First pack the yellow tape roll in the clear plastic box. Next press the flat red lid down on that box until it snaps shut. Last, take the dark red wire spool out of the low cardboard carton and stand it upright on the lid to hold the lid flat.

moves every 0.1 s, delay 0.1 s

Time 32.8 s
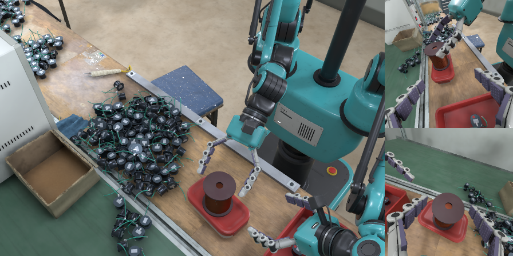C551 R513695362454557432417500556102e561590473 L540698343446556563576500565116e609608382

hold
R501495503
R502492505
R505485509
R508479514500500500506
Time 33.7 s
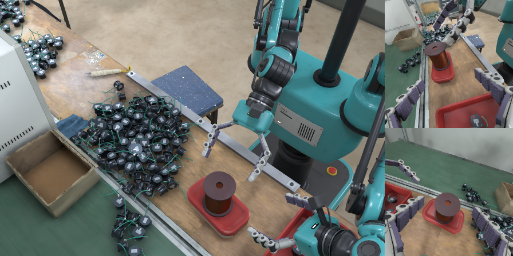C551 R517686368454558433417500556114e565588486 L540698343446556563576500565116e609608382

R514474523
R510481517
R506488511
L500498501
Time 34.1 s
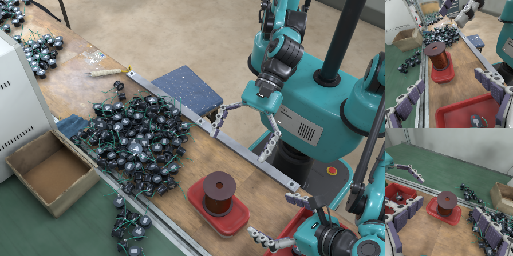C551 R522679375454557432417500556116e568587502 L540698343446556563576500565116e609608382

R501497503500500500500
hold
hold
hold
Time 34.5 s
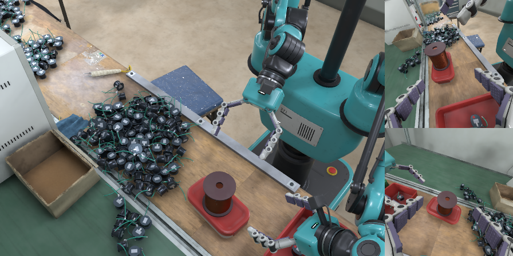C551 R522678376454557432417500556116e569588505 L540698343446556563576500565116e609608382

hold
hold
hold
hold
